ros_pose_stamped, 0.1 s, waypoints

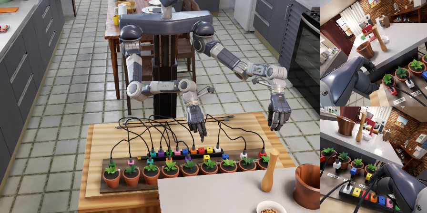R 664 101 164, 24 25 -94, 97 -12 21, 0, tips 15 39 124, 23 49 125, 7 56 126, -10 42 58, -22 41 52. L 749 381 253, 22 -17 -96, -97 -1 -22, 31, tips 15 -24 124, 24 -70 126, 6 -70 125, -10 -40 66, -21 -39 59. Base. Camera 1816 -194 1125, -82 7 -56, 9 100 -2
right_pose: {position: {x: 0.6640, y: 0.1008, z: 0.1643}, orientation: {x: -0.728, y: -0.663, z: -0.175, w: 0.013}}
right_gripper: {position: 0.0000}
right_thumb: {thumb_x: 0.0153, thumb_y: 0.0392, thumb_z: 0.1242}
right_index: {index_x: 0.0232, index_y: 0.0491, index_z: 0.1245}
right_middle: {middle_x: 0.0066, middle_y: 0.0558, middle_z: 0.1259}
right_ring: {ring_x: -0.0100, ring_y: 0.0420, ring_z: 0.0575}
right_little: {little_x: -0.0217, little_y: 0.0411, little_z: 0.0520}
left_pose: {position: {x: 0.7492, y: 0.3810, z: 0.2531}, orientation: {x: -0.696, y: 0.704, z: -0.138, w: 0.020}}
left_gripper: {position: 0.0308}
left_thumb: {thumb_x: 0.0150, thumb_y: -0.0239, thumb_z: 0.1244}
left_index: {index_x: 0.0240, index_y: -0.0697, index_z: 0.1255}
left_middle: {middle_x: 0.0063, middle_y: -0.0697, middle_z: 0.1251}
left_ring: {ring_x: -0.0100, ring_y: -0.0402, ring_z: 0.0658}
left_little: {little_x: -0.0213, little_y: -0.0391, little_z: 0.0595}
base: {forward: 0.0000, left: 0.0000, turn_left: 0.000}

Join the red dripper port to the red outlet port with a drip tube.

right_pose: {position: {x: 0.6636, y: 0.1008, z: 0.1517}, orientation: {x: -0.729, y: -0.662, z: -0.174, w: 0.014}}
right_thumb: {thumb_x: 0.0153, thumb_y: 0.0459, thumb_z: 0.1226}
right_index: {index_x: 0.0235, index_y: 0.0486, index_z: 0.1246}
right_middle: {middle_x: 0.0059, middle_y: 0.0516, middle_z: 0.1239}
right_ring: {ring_x: -0.0102, ring_y: 0.0418, ring_z: 0.0586}
right_little: {little_x: -0.0214, little_y: 0.0412, little_z: 0.0519}
left_pose: {position: {x: 0.7523, y: 0.3644, z: 0.2509}, orientation: {x: -0.667, y: 0.714, z: -0.210, w: 0.000}}
left_gripper: {position: 0.0293}
left_thumb: {thumb_x: 0.0152, thumb_y: -0.0241, thumb_z: 0.1244}
left_index: {index_x: 0.0240, index_y: -0.0688, index_z: 0.1255}
left_middle: {middle_x: 0.0064, middle_y: -0.0700, middle_z: 0.1251}
left_ring: {ring_x: -0.0101, ring_y: -0.0405, ring_z: 0.0649}
left_little: {little_x: -0.0207, little_y: -0.0393, little_z: 0.0592}
